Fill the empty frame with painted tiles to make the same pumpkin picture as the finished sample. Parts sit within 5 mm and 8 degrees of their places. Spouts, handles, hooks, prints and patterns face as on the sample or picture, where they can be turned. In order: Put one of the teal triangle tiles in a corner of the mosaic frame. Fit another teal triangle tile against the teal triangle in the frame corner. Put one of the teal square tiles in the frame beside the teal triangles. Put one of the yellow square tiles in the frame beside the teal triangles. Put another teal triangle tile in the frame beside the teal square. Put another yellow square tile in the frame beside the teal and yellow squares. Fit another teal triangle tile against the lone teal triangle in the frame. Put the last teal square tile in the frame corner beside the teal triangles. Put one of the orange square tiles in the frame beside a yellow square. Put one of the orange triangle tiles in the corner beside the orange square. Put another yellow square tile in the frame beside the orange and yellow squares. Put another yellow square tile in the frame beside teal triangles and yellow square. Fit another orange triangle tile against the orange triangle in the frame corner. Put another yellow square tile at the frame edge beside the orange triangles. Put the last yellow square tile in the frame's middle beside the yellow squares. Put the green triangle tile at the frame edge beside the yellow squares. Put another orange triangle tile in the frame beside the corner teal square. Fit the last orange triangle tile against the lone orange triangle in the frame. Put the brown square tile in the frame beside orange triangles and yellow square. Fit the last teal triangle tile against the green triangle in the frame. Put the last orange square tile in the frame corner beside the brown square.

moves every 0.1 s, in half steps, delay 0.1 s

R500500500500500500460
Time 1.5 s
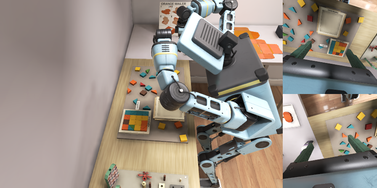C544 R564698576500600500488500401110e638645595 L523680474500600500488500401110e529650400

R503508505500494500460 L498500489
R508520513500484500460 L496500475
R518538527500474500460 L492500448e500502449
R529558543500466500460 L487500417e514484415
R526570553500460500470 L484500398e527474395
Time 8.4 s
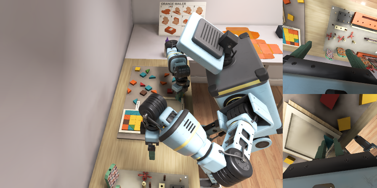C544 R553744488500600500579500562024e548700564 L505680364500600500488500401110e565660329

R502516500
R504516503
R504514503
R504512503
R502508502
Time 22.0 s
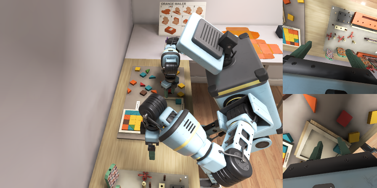C544 R535742496500600500578500562047e550698569 L505680364500600500488500401110e565660329

R423498562500498502500
R423500562
R425502563
R425502563502498500500
R427502561
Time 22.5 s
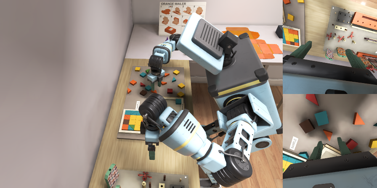C544 R515741513500600499577500563047e556695577 L505680364500600500488500401110e565660329

R439506551
R458512534
R477512517
hold
hold
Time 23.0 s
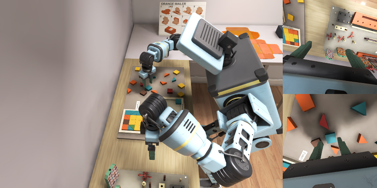C544 R503743523501600500577500564047e556696577 L505680364500600500488500401110e565660329

R500500500
hold
R504506501
R508518501
R508528501e505504505
R506534501
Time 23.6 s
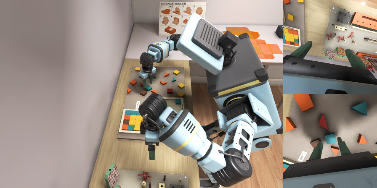C544 R504745523500600500577500564047e557696578 L505680364500600500488500401110e565660329

R502528498
R500518500
R498504500
hold
R500500498500500500480
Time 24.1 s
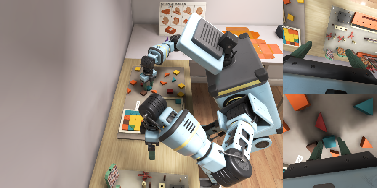C544 R504751523500600500577500564047e557698578 L505680364500600500488500401110e565660329

hold
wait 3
R500500500500500500491
hold
hold
R500482500
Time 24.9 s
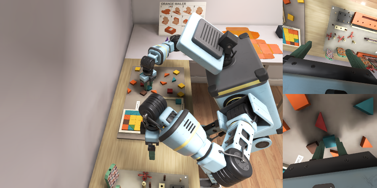C544 R504751523500600500577500564035e557698578 L505680364500600500488500401110e565660329

R502466498500498500500
R512460490500490500500
R526466478500480500500
R546474455500470500500
R563480437500464500500
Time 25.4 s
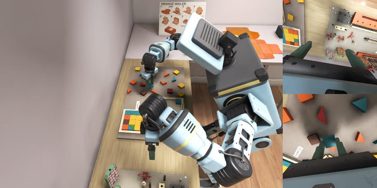C544 R508743519500600500570500571035e557695578 L505680364500600500488500401110e565660329

R573486427500460500500
R575490427500460500500
R575494427500462498500e476494472
R573498427498462498500
R570504428498460500500
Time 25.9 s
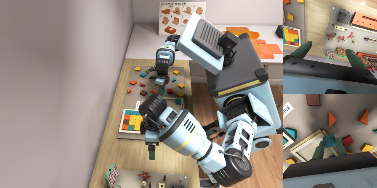C544 R528740500500600501540500592035e552694573 L505680364500600500488500401110e565660329

R568512434500462500500
R551516452500468500500
R531516469498476500500
R514510486498488498500
R505502497
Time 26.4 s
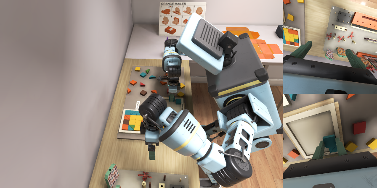C544 R541743487500600500512500599035e547697563 L505680364500600500488500401110e565660329

R500500500500500500500
hold
hold
R504506503
R506512503
R504514503
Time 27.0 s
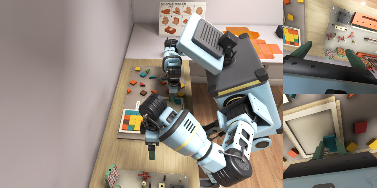C544 R541744487500600500512500599035e547698563 L505680364500600500488500401110e565660329

R502514502
R502516500
R504516501
R504516503
R503514505
